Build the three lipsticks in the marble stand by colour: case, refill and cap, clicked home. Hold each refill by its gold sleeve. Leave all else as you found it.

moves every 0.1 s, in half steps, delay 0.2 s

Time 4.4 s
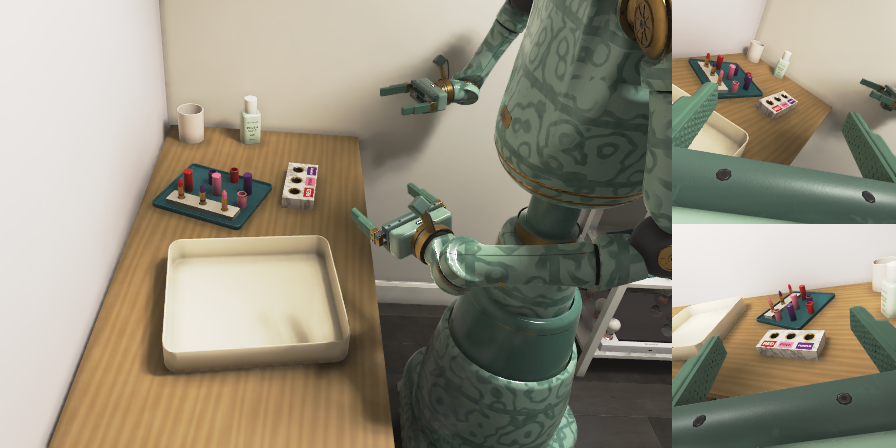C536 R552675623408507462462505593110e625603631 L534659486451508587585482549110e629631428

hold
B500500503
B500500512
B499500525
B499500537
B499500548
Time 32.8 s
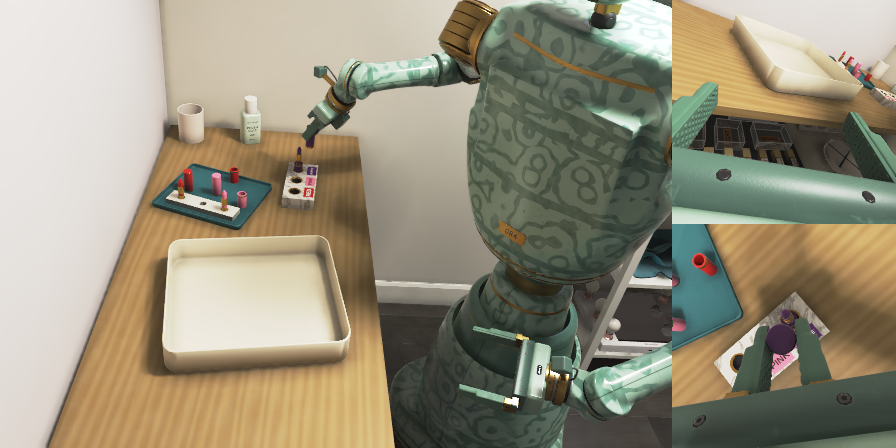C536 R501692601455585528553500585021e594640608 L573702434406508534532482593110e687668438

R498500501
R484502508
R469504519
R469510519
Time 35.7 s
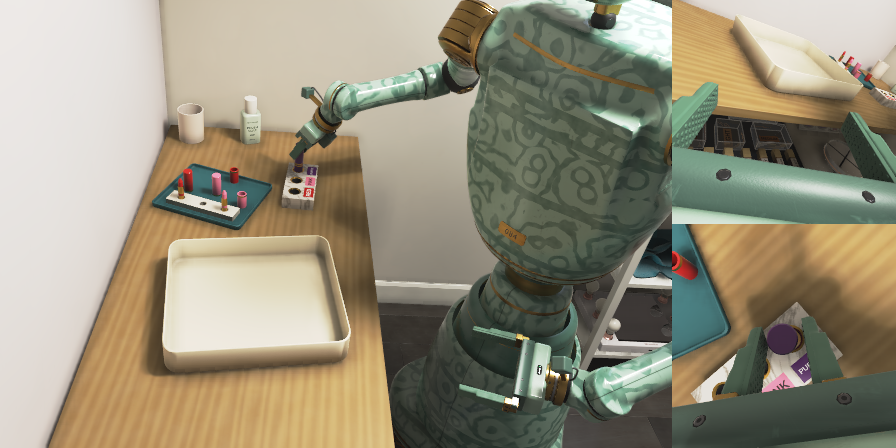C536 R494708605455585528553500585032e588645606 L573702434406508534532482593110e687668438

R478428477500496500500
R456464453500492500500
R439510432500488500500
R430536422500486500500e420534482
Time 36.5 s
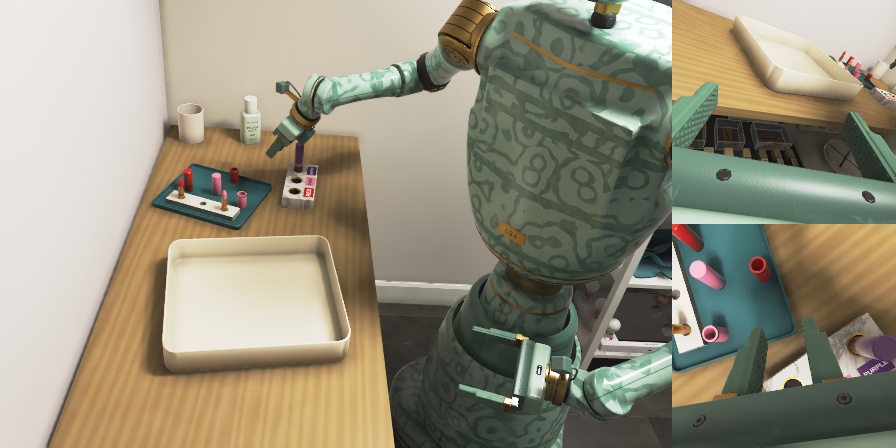C536 R478700587452585523543500590032e569647606 L573702434406508534532482593110e687668438

R445544436498488501500e443526458
R463540455498490501500
R481534473
R493520488
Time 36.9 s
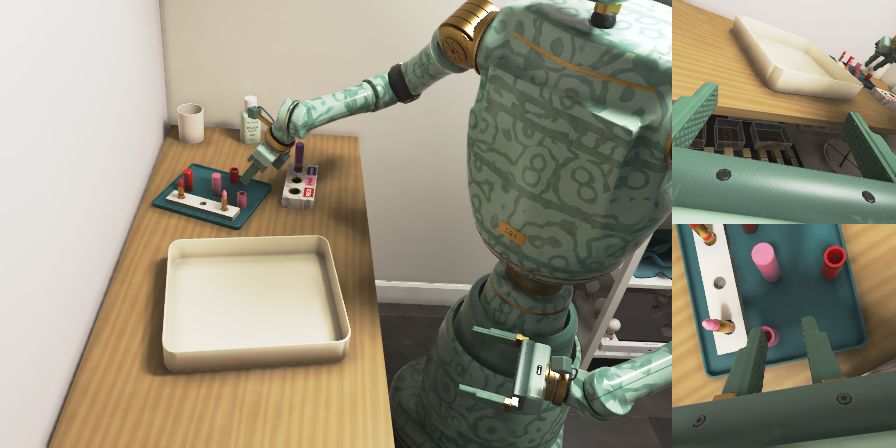C536 R464709572451585519534499594032e554652598 L573703434406508534532482593110e687668438

hold
R502502499
hold
hold
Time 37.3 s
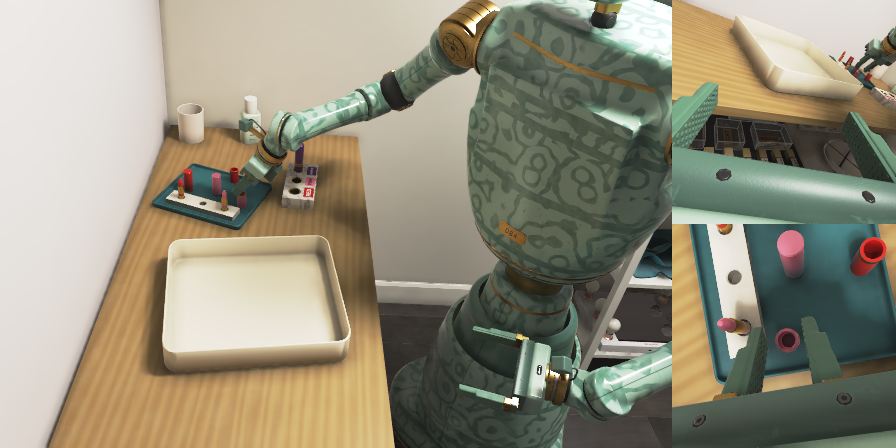C536 R462714569450585517532500595032e551654595 L573702434406508534532482593110e687668438

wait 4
R502512499
R502522499500498500500
R500522500
R500518500
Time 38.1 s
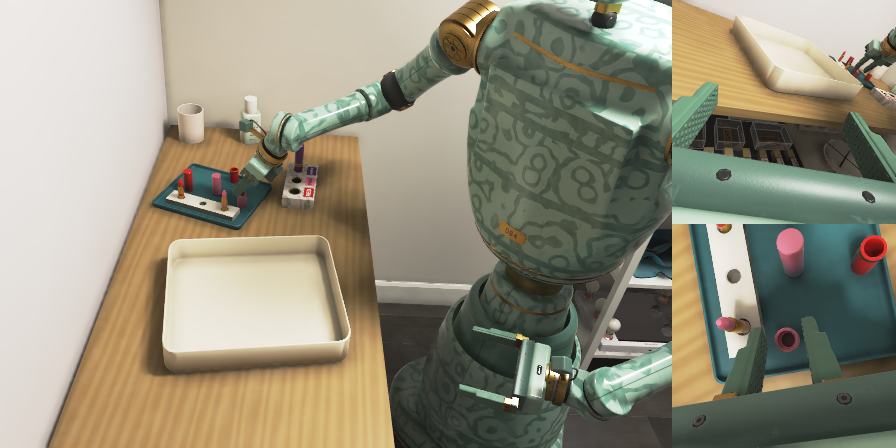C536 R462715569450585517532500595032e551655595 L573702434406508534532482593110e687668438

R500510500
R500502500
hold
hold
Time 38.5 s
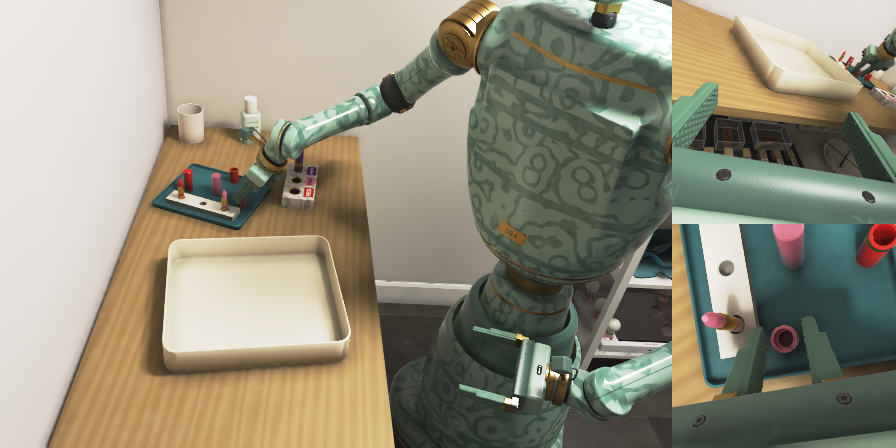C536 R462719569450585516531500595032e551655594 L573702434406508534532482593110e687668438

R500500500500500500487
hold
hold
hold
R503488501
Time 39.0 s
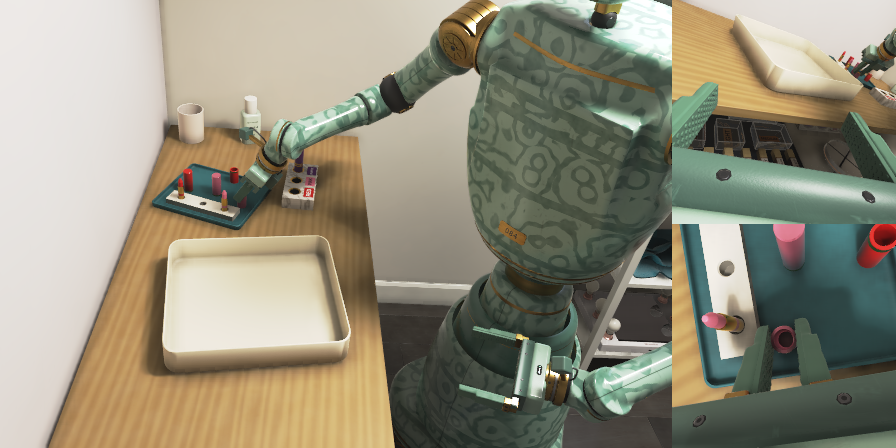C536 R462719569450585516531500595021e551655594 L573703434406508534532482593110e687668438

R505470502
R522456513500502500500
R552456529500504500500e550484534
R574464542500506500500e574482540
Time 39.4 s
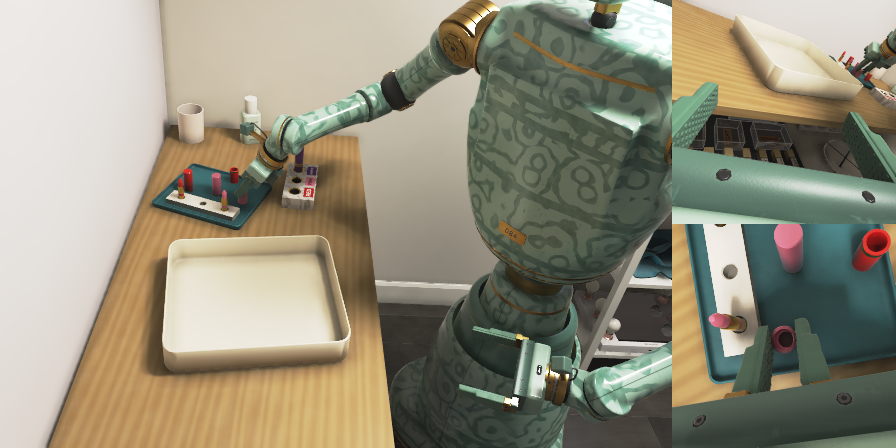C536 R463715569450585516531500595021e551654595 L573703434406508534532482593110e687668438

R586476548500506500500e584478538
R588484549500506500500e589474534
R590488548502506499500e593472528
R587490547502506499500
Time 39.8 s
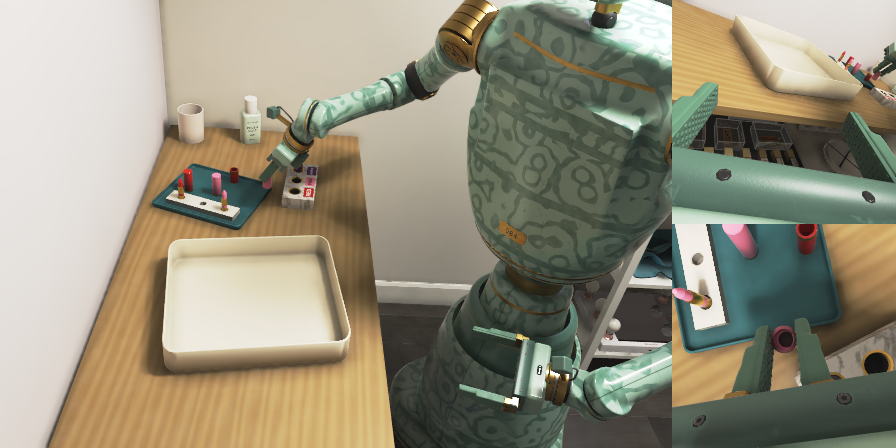C536 R479708577450585518535501594021e565650603 L573702434406508534532482593110e687668438

R582494545501506502500
R566502536
R542512524502502499500
R520514513
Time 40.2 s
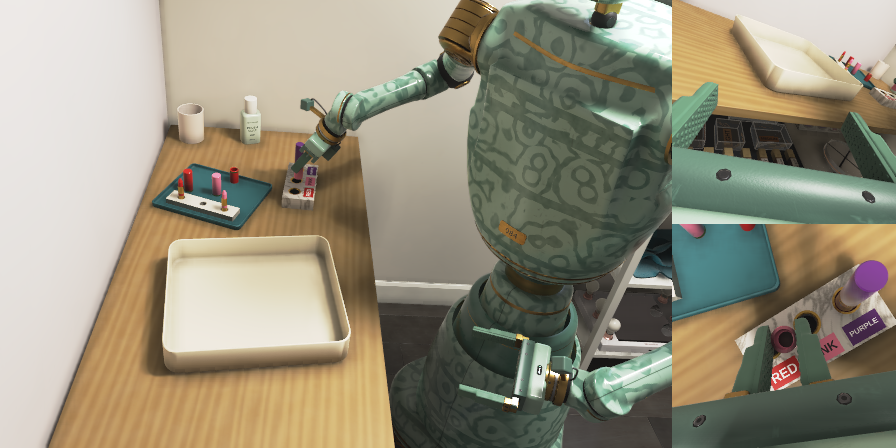C536 R497707587451585520538501592021e584643608 L573702434406508534532482593110e687668438

R509510505
R503502501500502500500
hold
hold
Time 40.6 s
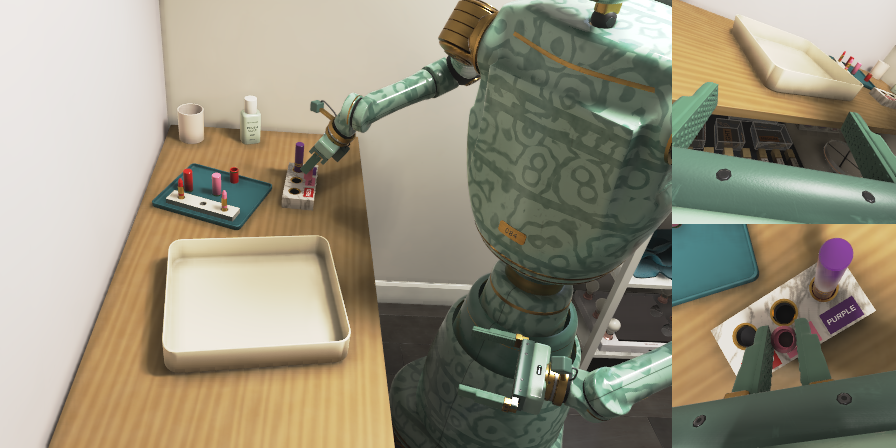C536 R501709589451585521539500592021e590641608 L573702434406508534532482593110e687668438

R481502507
R463504515e469506504
R463510515e470508501
R476518510e480510497
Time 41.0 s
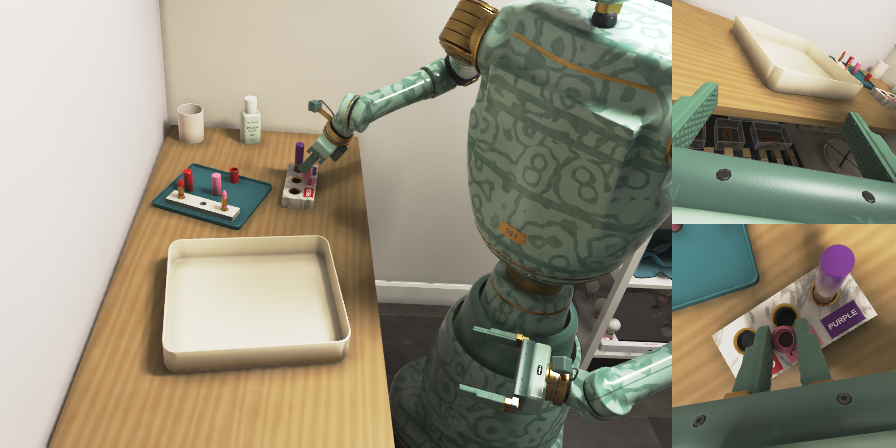C536 R498709590451585521540500592021e589642608 L573702434406508534532482593110e687668438

R489522504e490510496
R498526501e495512493
R502526499e499512492
R502524499e502510493
